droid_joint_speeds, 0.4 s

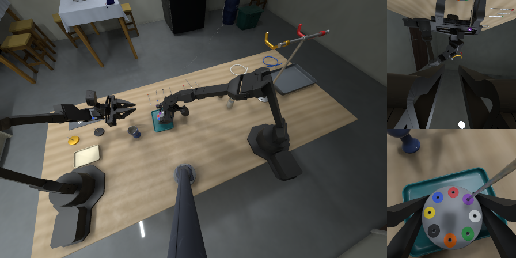R joints 58 37 81 25 31 139, 341 66 825, 10 57 -82, 99 -16 1, 66. L joints 22 8 134 107 77 -144, 323 160 979, -1 -100 0, 100 -1 0, 22. Camera -98 -16 1449, 45 -12 -88, -25 -97 0

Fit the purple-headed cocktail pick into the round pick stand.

[0.00, 0.02, 0.02, 0.06, -0.05, -0.06, 0.10, 0.00, 0.00, 0.00, 0.00, 0.00, 0.00, 0.66]
